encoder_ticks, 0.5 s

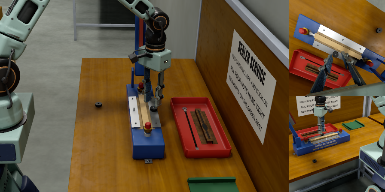R joints -40 33 -21 100 15 50 151, 491 211 115, 1 1 -100, -67 74 0, 36. Torso joints 384. Base. Camera 324 -1057 806, 9 88 -47, 100 -9 4
1587,2423,1810,3181,2217,2611,3768,36,384,0,0,2048

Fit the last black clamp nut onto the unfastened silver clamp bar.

1591,2362,1967,3268,2099,2559,3295,36,384,0,0,2048
